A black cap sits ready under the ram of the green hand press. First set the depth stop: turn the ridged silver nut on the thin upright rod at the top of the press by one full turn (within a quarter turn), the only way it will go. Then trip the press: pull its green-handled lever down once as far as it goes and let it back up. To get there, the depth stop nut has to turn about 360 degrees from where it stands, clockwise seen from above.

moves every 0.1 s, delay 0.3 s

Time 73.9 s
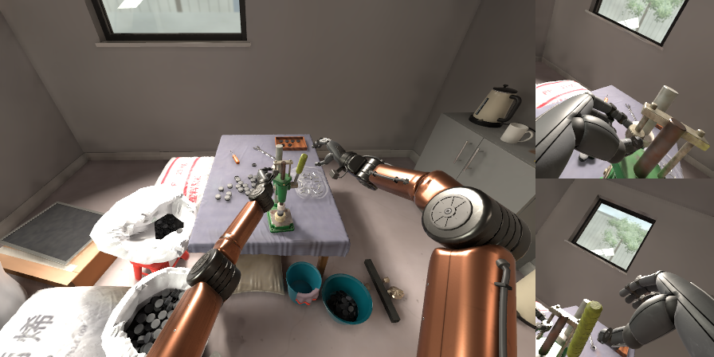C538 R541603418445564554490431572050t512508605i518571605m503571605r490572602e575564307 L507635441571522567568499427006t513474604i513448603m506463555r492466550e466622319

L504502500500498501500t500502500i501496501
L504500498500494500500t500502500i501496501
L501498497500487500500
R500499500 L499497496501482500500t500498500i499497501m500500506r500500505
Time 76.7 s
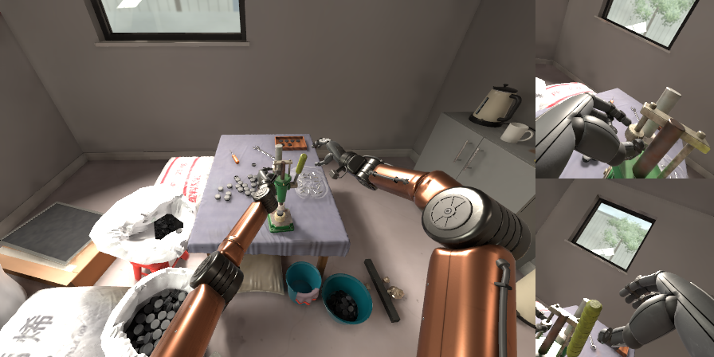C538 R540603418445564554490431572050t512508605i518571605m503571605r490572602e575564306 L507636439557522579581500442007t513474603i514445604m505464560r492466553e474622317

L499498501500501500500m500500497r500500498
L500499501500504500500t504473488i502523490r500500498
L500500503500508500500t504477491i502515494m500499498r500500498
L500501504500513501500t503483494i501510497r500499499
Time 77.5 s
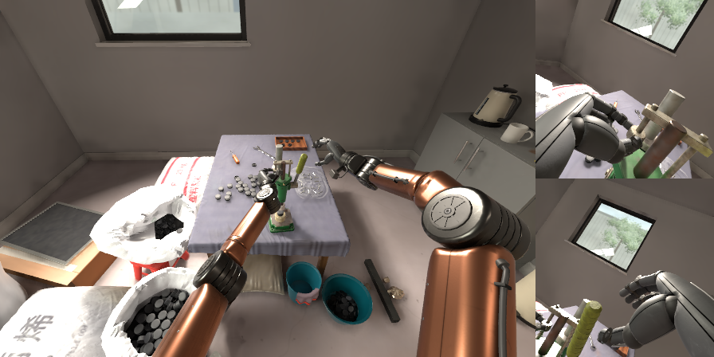C538 R541603419445564554490431572050t512508605i518571605m503571605r490572602e575564307 L507636440563523574576500435006t512474604i513449604m505463554r492466549e468624318

L500499502t499499500i500504499m500500499r500500499
Lt499501500i500503499r500500499
L500499500501501500500t499503500i500500499m500500498
R500500500 Lm500500499
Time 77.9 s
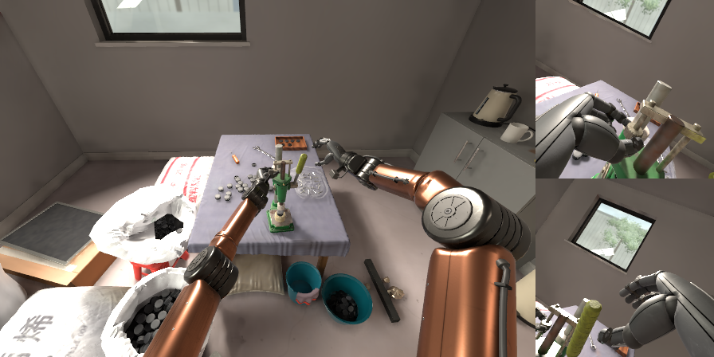C538 R541603418445564554490431572050t512508605i518571605m503571605r490572602e575564306 L507636440576522560562499422010t513476604i513444604m505463556r492465550e467619319

Lt500502499
hold
R500499499 L501499499500499500500t500501500i500500501
L501500498499497500500i501500501
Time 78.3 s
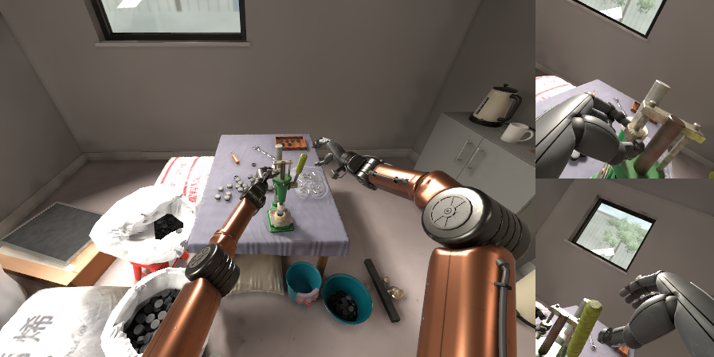C538 R540603418445564554490431572050t512508605i518571605m503571605r490572602e575564306 L507636440577522560561500421013t512479604i513444604m505463554r492465549e467619319

L500499498500492500500
L498499497500486500500
L499497496500482500500t500496501i499502501m500501508r500501507
L501497496501481500500
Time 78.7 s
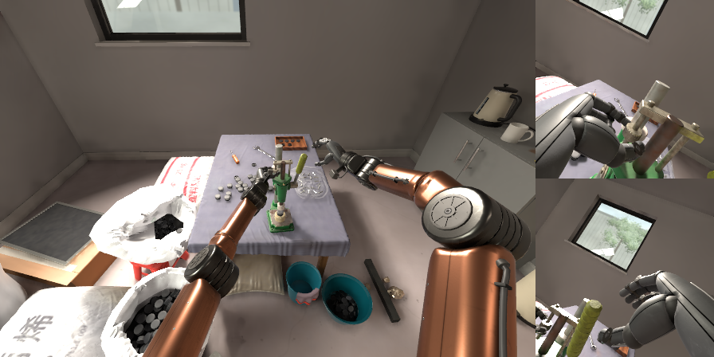C538 R541603418445564554490431572050t512508605i518571605m503571605r490572602e575564306 L507636440575523562564499423015t512480604i513443605m505463554r492465549e466622319

L503498497501484500500t500495500i499503500
L502499499500491500500t501497499
Lt502489497i502512497m500499500r500500499
Lt502480493i503520493m500500498r500500497
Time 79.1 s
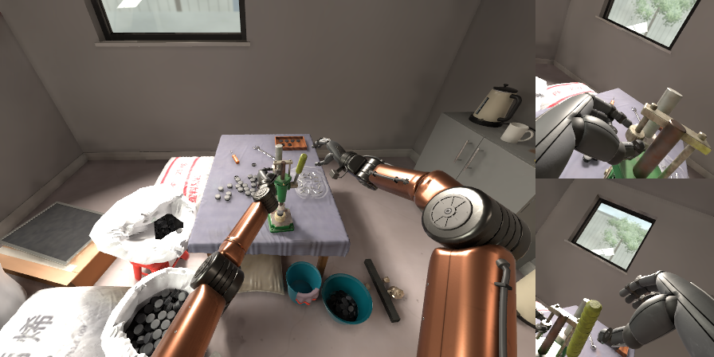C538 R541603418445564554490431572050t512508605i518571605m503571605r490572602e575564306 L507636439557522579581499442011t512477605i513444606m505464561r492466555e474622317

L499500500500501500500t503474489i504525489m500500497
L499500500500504500500i504523490r500500497
L499500501500508500500t503475490m500500497
L499499503500513500500r500500498
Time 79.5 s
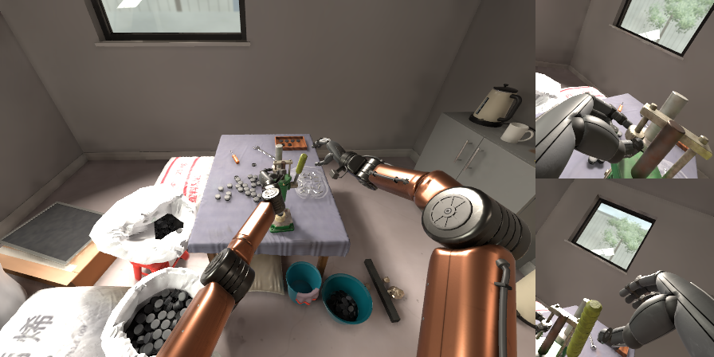C538 R541603418445564554490431572050t512508605i518571605m503571605r490572602e575564306 L507635439553523582584499446007t512475604i513447605m505464560r492466554e475621317

L500500504500517501500t502477491m500500497r500500498
L501500504501517501500i501521491r500500498
L502500503501515500500t502478492i501520492m500500497r500500498
L502500502500512500500t501487496i501512496m500500499r500500499
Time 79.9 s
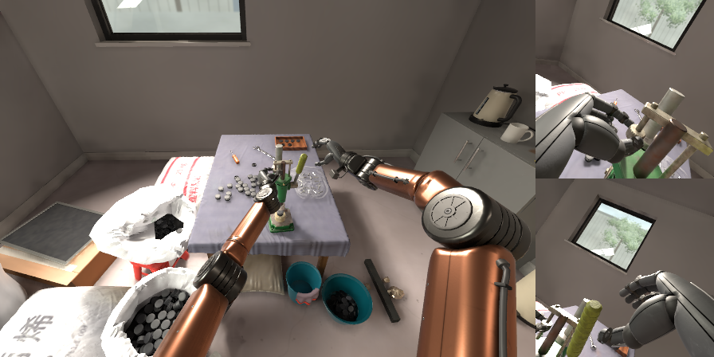C538 R541603418445564554490431572050t512508605i518571605m503571605r490572602e575564306 L507636440564523573576499435007t514475604i516447605m505464557r492466551e468624318

L502500502t500499500i500501500m500500501r500500501
L504499501t499501500i499498500m500500502
R500500500 L505500499500497501500t499502499i500496500
L501499498500492500500t500504500i501496500
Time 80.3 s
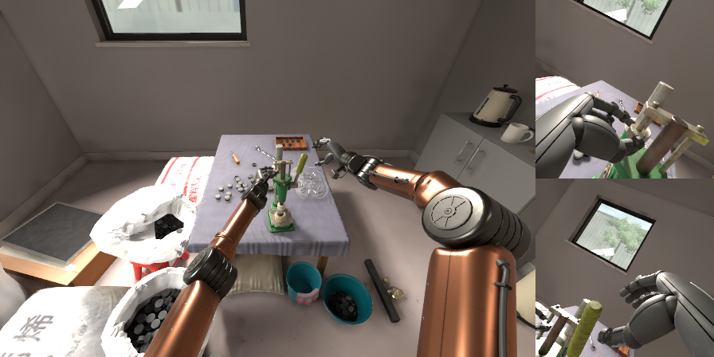C538 R541603418445564554490431572050t512508605i518571605m503571605r490572602e575564306 L507636440577522560562499422008t515476604i517447605m505464555r492466549e466620319

L498497496501486500500i500498500e499515496
R500499500 L499497496501481500500t499497500i496501500m500500506r500500505e509506497
L502498497501480500500t500486497i498511497m500500504r500500504
L502499497500484500500t499496500i497502500m500500505r500500504
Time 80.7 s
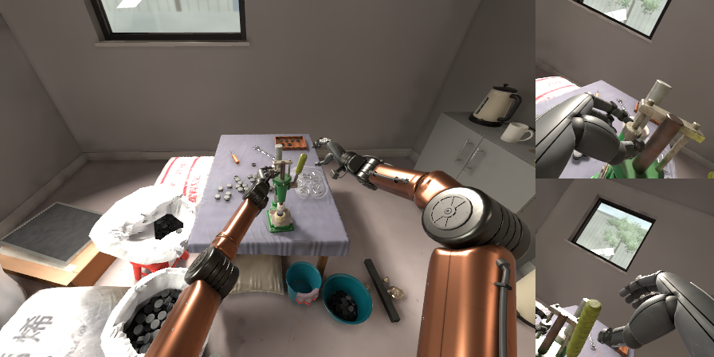C538 R540603418445564554490431572050t512508605i518571605m503571605r490572602e575564306 L507636440572523566568499427014t514479604i517442605m505464556r492466550e466624318

L501498498500492500500t500501500i499500500
Lt501489497i501512497m500499500r499500500
Lt503476491i504524490m500500497r500500498
R500500499 L500500500500502500500t504470486i505528486
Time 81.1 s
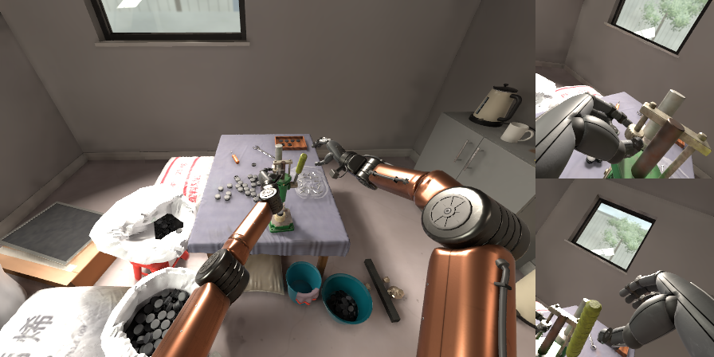C538 R540603418445564554490431572050t512508605i518571605m503571605r490572602e575564306 L507635439553523582584500446009t512475604i513444605m505464562r492466555e474621317

L499500501500504500500m500500497r500500497
L499500502500508500500i505527487m500500497
L500500504500514500500t504472488i505526488r500500498
L500501504500517500500t503474489i504524489m500500497r500500498
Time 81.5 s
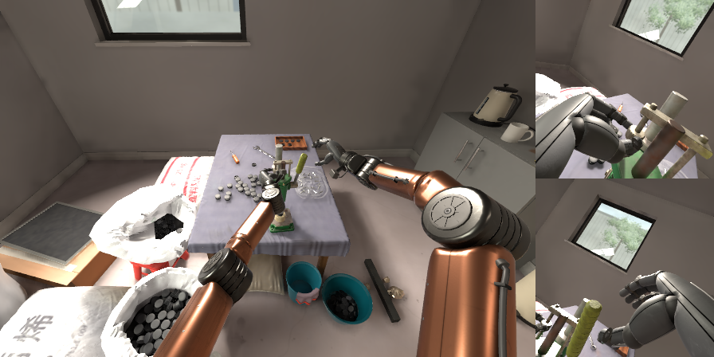C538 R541603418445564554490431572050t512508605i518571605m503571605r490572602e575564306 L507635439554523581583500445005t513473604i513447604m506464560r492466553e473622317

L501501504500516500500t503475490i504521491r500500498
L502502503500515500500t502479492i503517493r500500498
L502501502500511500500t501489497i501508498r500500499
R500501501 Lt499500500i500499500m500500501r500500501
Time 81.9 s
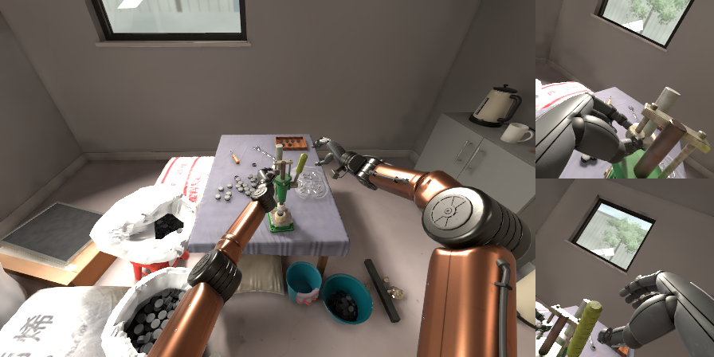C538 R541603418445564554490431572050t512508605i518571605m503571605r490572602e575564306 L507635440569522569571500429006t513475604i513449604m506464556r492466550e466622319

L505501500t500501500i500497501
L504501499500497500500t500503499i500495500
R500499500 L502499497500491500500t500506499i500494500m500500502r500500502
L500498496500484500500t500503500i500496500m500500506r500500505
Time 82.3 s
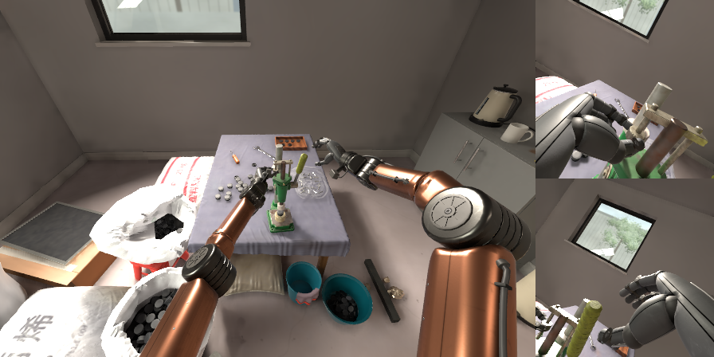C538 R541603418445564554490431572050t512508605i518571605m503571605r490572602e575564306 L507635441577522560562500422009t513477605i513447604m506464556r492466550e466620320

L499497496500481500500t500492499i500505499
R501500500 L502498497501480500500t501478494i502519495m500500501r500499501
L502499498501485500500t503469488i504528489m500500497r500500497
L501498499t500499500i500499501m500500501r500500501
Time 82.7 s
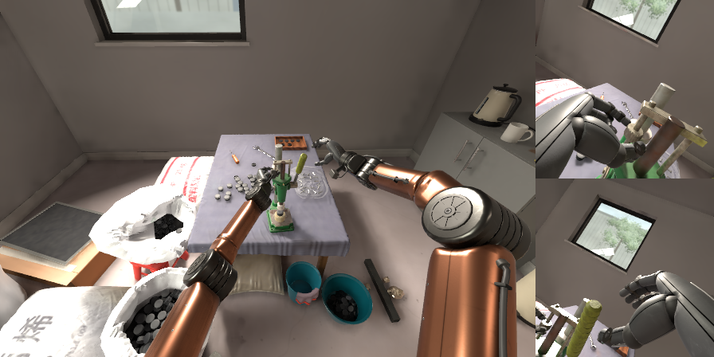C538 R540603418445564554490431572050t512508605i518571605m503571605r490572602e575564306 L507636440565523572574499433016t513481604i513441605m506464560r492467554e468624318

R499500500 Lt501498500i500500501m500500501r500500501
Li499500500
L500500501500502501500m500500499r500500499
L500500501500505500500
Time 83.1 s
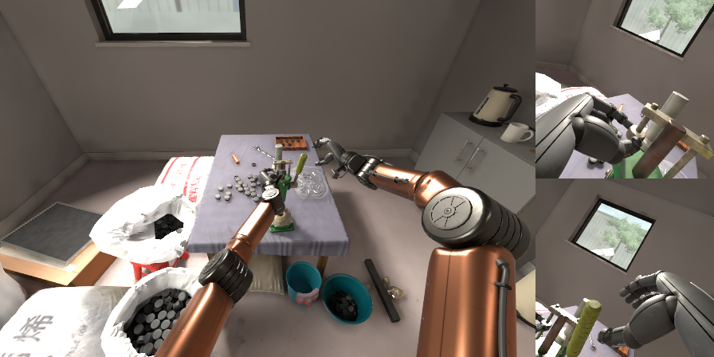C538 R541603418445564554490431572050t512508605i518571605m503571605r490572602e575564306 L507635439552522582584499446007t512474603i514447604m506464560r492466554e475621317

L500501502500510500500t502497500
L500501504499516500500r500500499
L500501504499518500500
L500501503500516500500
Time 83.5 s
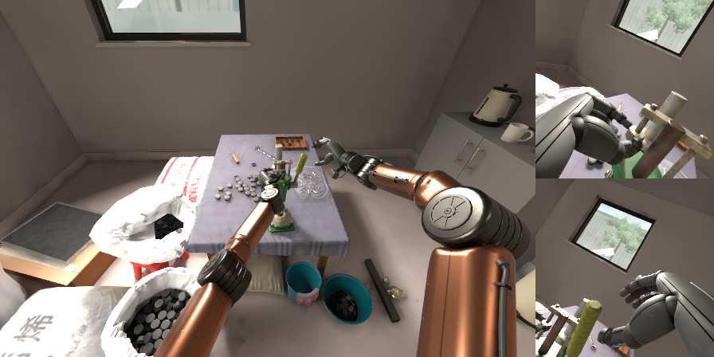C538 R541603418445564554490431572050t512508605i518571605m503571605r490572602e575564306 L507635439556522580582500443007t512475603i513446604m506464560r492466554e471623318

L501501502501515501500t501495499m500500499
L500499501501510501500t500498500i500502500
L500498501t499501500i500501500m500500501
Lt499503500i500498500m500500501
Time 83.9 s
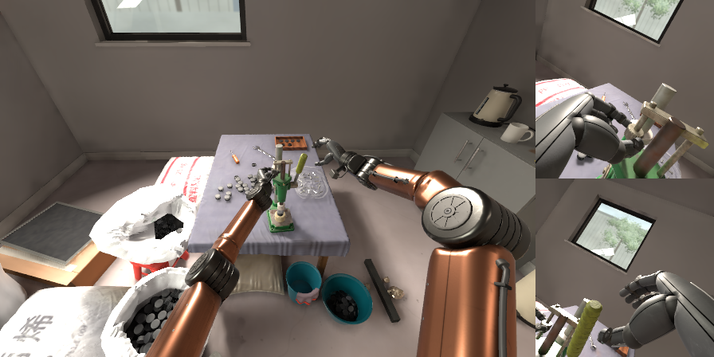C538 R541603418445564554490431572050t512508605i518571605m503571605r490572602e575564306 L507636440573523564566499425009t513476604i513445604m506464560r492466553e466621319

L500499500500501500500
hold
hold
Lt500502500m500500501r500500501
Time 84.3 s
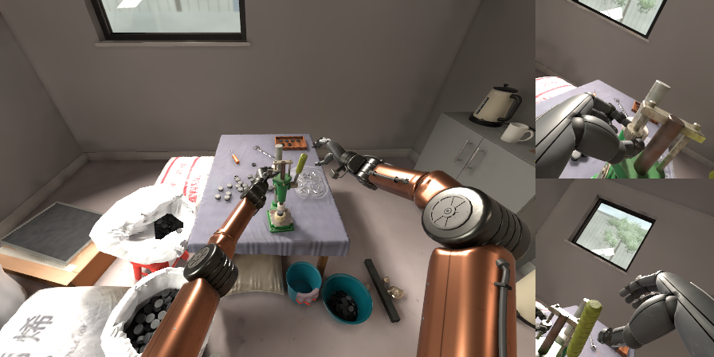C538 R540603418445564554490431572050t512508605i518571605m503571605r490572602e575564306 L507636440577523560562500421012t513478604i513443605m506464560r492466553e466619319

Lt500503500i500499500r500500502
Li500498500m499500502
hold
Li500498501r500500501
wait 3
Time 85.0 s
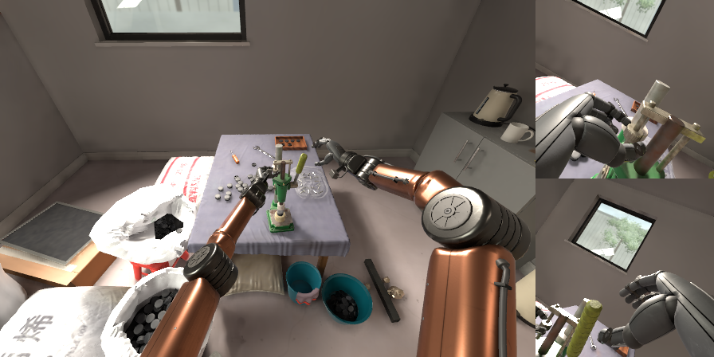C538 R540603418445564554490431572050t512508605i518571605m503571605r490572602e575564306 L507636440577523560561500421018t512481604i513439606m505464562r492466555e466619319

L501500499500498500500
L501500499500494500500
L499499497500487500500
L499498496500482500500t500495500i500506500
L500497497501480499500
L503497497501482500500i500506499
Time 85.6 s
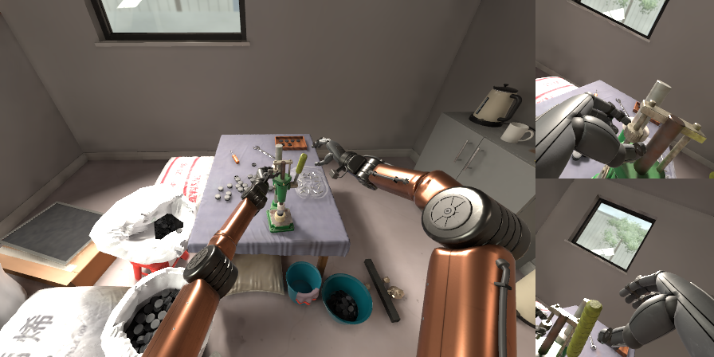C538 R540603418445564554490431572050t512508605i518571605m503571605r490572602e575564306 L507636440573523564566500425018t512482604i513439606m505464562r492466555e466623318

L502498498501489500500
Lt501489497i501512496m500500499r500500499
Lt503477492i504523491m500500497r500500497
Lt504469486i506529485
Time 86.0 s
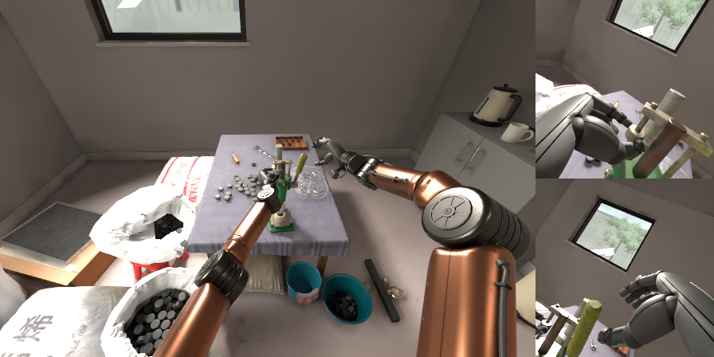C538 R540603418445564554490431572050t512508605i518571605m503571605r490572602e575564306 L507635440553523581584500445011t512478604i513445605m505464562r492466555e475620317

L500500500500503500500i506527486m500500497r500500498
L500500501500507500500t504472488i505524489m500500497r500500498
L501501504500512500500t503478492i503518493r500500498
L501501505499517501500t502484495i502512496m500500497r500500498
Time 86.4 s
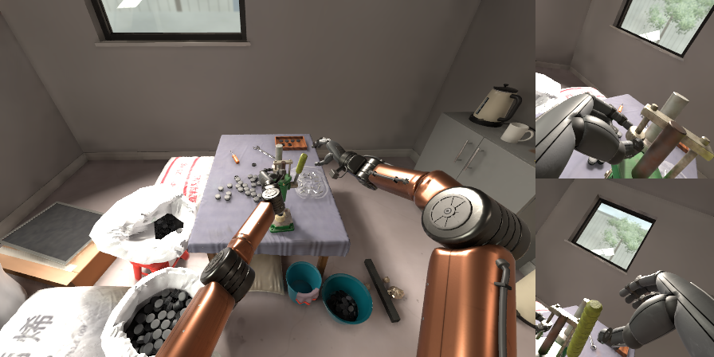C538 R540603418445564554490431572050t512508605i518571605m503571605r490572602e575564306 L507635440553522582584500446006t512475604i513450604m505464559r492466553e474621317

L502500505500517501500t501488497i500508498m500499498r500499498
L504500504500515500500t499494498i497502499m500499500r500499499
R501501501 L505502502500513500500t500494499i499501500r500499500
L505501502500509500500t500497500i500501500m500500501r500500501
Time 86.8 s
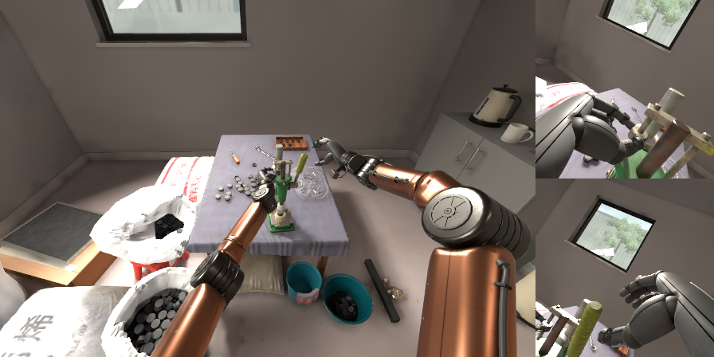C538 R541603419445564554490431572050t512508605i518571605m503571605r490572602e575564307 L506636440567523570573499431006t514476604i515451604m505464556r492466550e467623319

Lt500501500i501502500m500501500
L504500499500499501500t500502500i501501499r500501500
L503499498501495500500t501503499i501499499
R500499500 L502498497501490500500t500504500i500496500m500500502r500501502
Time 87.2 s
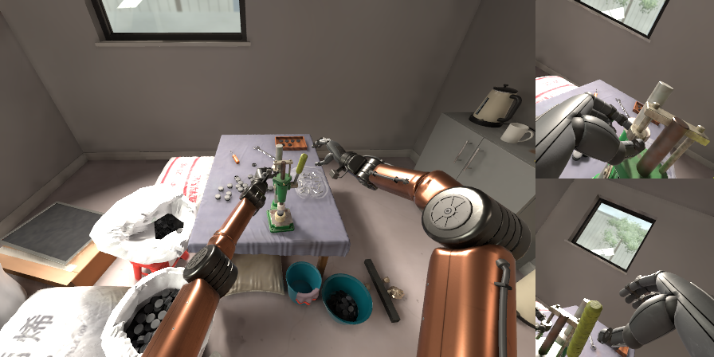C538 R541603418445564554490431572050t512508605i518571605m503571605r490572602e575564306 L506636441577523560562499421011t513479605i513448605m505463556r492465550e467619319

L500497496500484500500t500495500i499496501m500500506r500500505e503512496
L500497496501481500500t499495501i499497501r500500505e513502497
L502498497501481500500t499495500m500499504e528488496
L502499498500487500500i500502500
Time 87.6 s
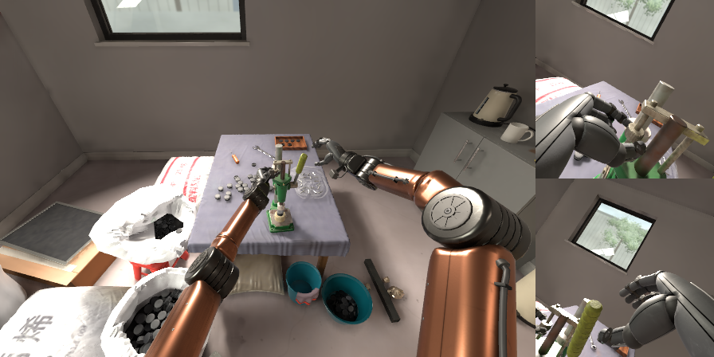C538 R541603418445564554490431572050t512508605i518571605m503571605r490572602e575564306 L507636440570523568570499429016t513482604i514444605m505464557r492466551e467624318

L501498498t501489497i501512497m500500499r500500499
Lt502478492i503523492m500500497r500500497
L499500500t504469485i505530485
R500499499 L500500501500502500500t504469485i505527487m500500497r500500498
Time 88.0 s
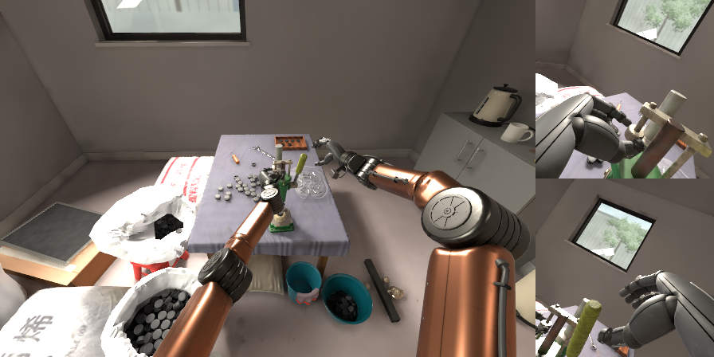C538 R540603418445564554490431572050t512508605i518571605m503571605r490572602e574564306 L507636440553523582584500446011t512477605i513443605m505463562r492466555e475620317

L499500501500505500500m500500497r500500498
L499500503500511500500t503471487i504525488r500500498
L499501505500516500500t503474489i504523490m500500497r500500498
L500501504500517500500t503476490i503520492r500500498
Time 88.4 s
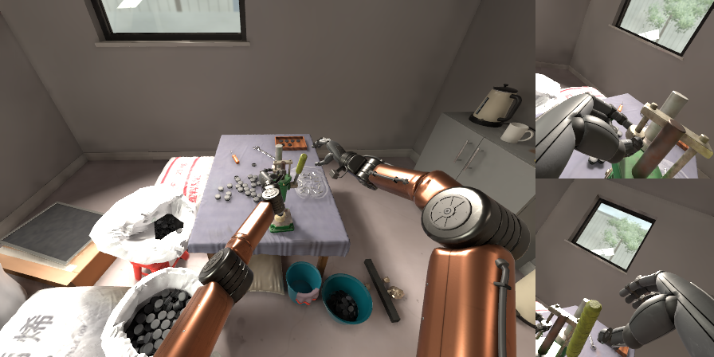C538 R540603418445564554490431572050t512508605i518571605m503571605r490572602e575564306 L507636440554523581583500445006t512474604i513448604m505463558r492466552e473622318

L501501504500516500500t502477491i502518493m500500498r500500498
L502501503500514500500t501481493i501514494m500500498
L502500502500509500500t500491498i500506498m500500499
Lt499500500i501499500m500500501r500500501
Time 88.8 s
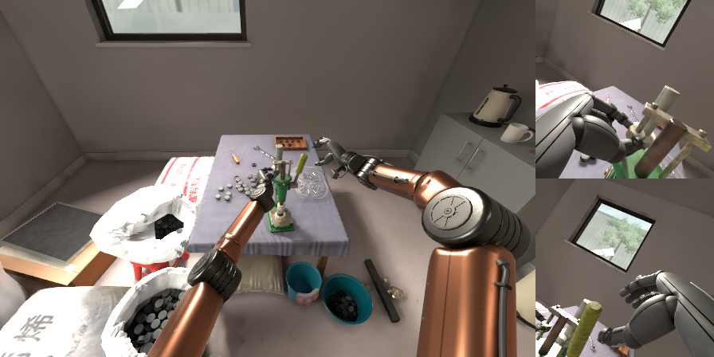C538 R541603418445564554490431572050t512508605i518571605m503571605r490572602e575564306 L507636440570523568570499428007t513475604i515448604m505463555r492466550e466622319

L505502500500500500500t500502500i501497501
L504501499500496500500t500503500i501495501
L501499497500489500500t500506499i499494500m500500503r500500503
L498497495501483500500t500497500i498497500m500500507r500500506
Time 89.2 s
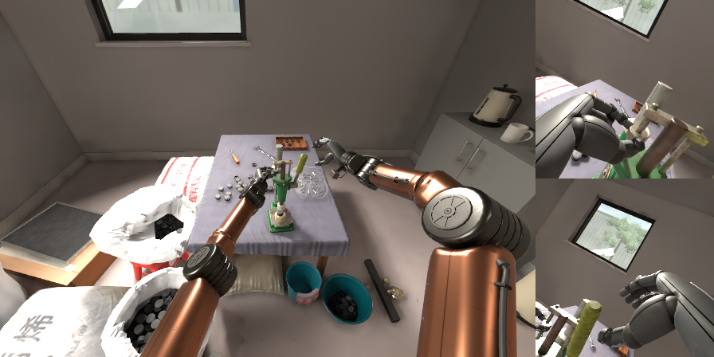C538 R541603418445564554490431572050t512508605i518571605m503571605r490572602e575564306 L506636441576523560562499422010t513478605i514447604m505463555r492466549e467619319

L500496496501481500500t500491499i498504499r500500505
R501500500 L503497498501482500500t500498500i499500500
R501500500 L502499498501487500500t500501500i500503500
Li500502501m500500501
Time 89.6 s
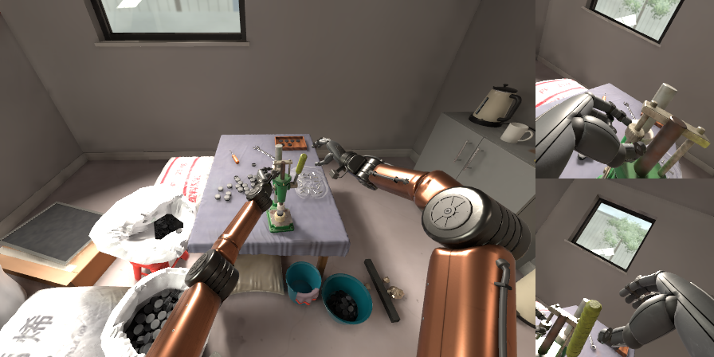C538 R540603418445564554490431572050t512508605i518571605m503571605r490572602e575564306 L507636440564523573575499434014t513479604i513441605m505464560r492466554e469624318

Lt500501500
L500499500i500504500
L500499500500503501500t501491498i501508497m500500499
L500500501500506500500t502478493i503519492m500500498r500500498
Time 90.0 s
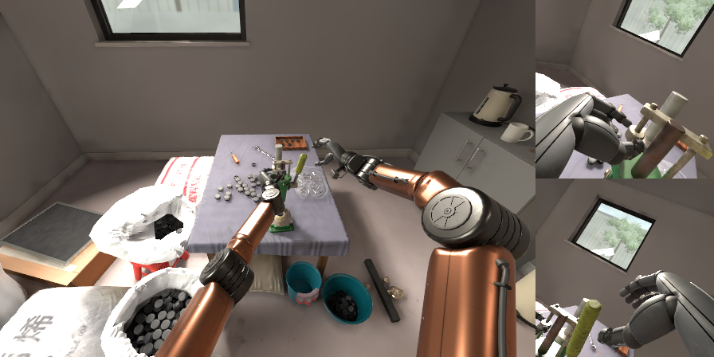C538 R541603418445564554490431572050t512508605i518571605m503571605r490572602e575564306 L507636439552522582584500446012t513478604i513444605m505464562r492466555e475621317

R499499499 L499501502499511500500t503469487i505528486m500500497
L500501503499516500500t503469486i505528486m500500497r500500497
L500501504500516500500m500500497
L501501503500515500500i505525487m500500497r500500498
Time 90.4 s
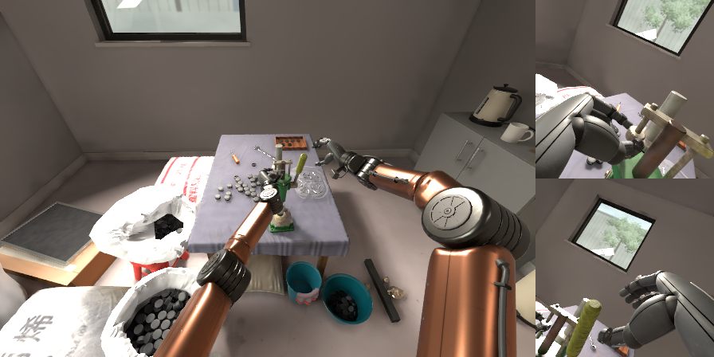C538 R541603418445564554490431572050t512508605i518571605m503571605r490572602e575564306 L507636440557522579581500441007t513475604i513448604m505464561r492466554e471623318

L502502502500514500500t502474490i503521491r500500498
L502501502500509500500t501489497i502509497m500500501r500500499
R500501501 Lt500501500i500499500r500500501
Lt499502500i499497500
